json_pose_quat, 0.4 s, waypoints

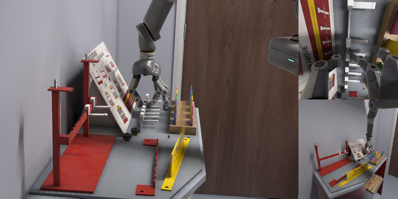R 477 -462 66, 0 0 -100, -97 24 0, 11, tips 0 -20 176, 30 80 178, 0 14 178, -30 80 178. Base. Camera 775 1270 564, -17 -95 -27, -99 17 4
{"arm": {"position": [0.477, -0.462, 0.066], "rotation": [0.001, -0.618, 0.786, 0.001], "gripper": 0.011, "thumb": [0.000, -0.020, 0.176], "index": [0.030, 0.080, 0.178], "middle": [0.000, 0.014, 0.178], "ring": [-0.030, 0.080, 0.178]}, "base": [0.000, 0.000, 0.000]}

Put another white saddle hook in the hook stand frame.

{"arm": {"position": [0.477, -0.462, 0.070], "gripper": 0.000, "thumb": [0.000, -0.016, 0.174], "index": [0.030, 0.081, 0.178], "middle": [0.000, 0.006, 0.176], "ring": [-0.030, 0.081, 0.178]}}
